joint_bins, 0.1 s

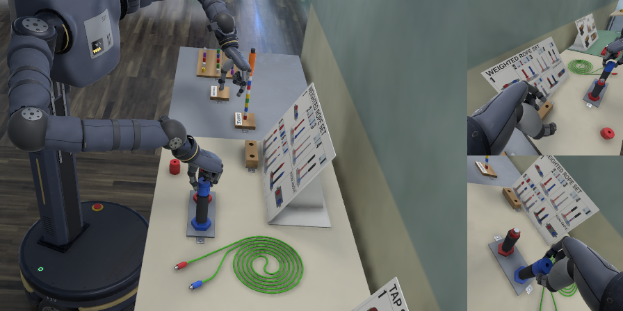R joints 73 57 -86 99 83 -44 -6, 557 -209 158, -1 0 -100, 68 73 -1, 17, tips 14 25 124, 15 68 126, 7 45 62, -10 42 56, -22 42 51. L joints 84 72 -95 123 71 -38 58, 482 181 243, -8 -47 -88, -98 17 0, 32, tips 14 -14 124, 15 -79 126, 6 -43 74, -10 -40 66, -22 -39 60. Torso joints 723. Base. Camera 929 -1209 1024, -23 78 -58, 93 34 9

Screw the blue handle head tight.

113 126 145 137 94 112 174 4 128 128 128 128 128 128 128 128 128 128 128 128 128 128 128 128 128 128 128 128 128 128 84 128 128 128 128 128 128 128 128 128 128 128 128 128 128 128 128 128 128 128
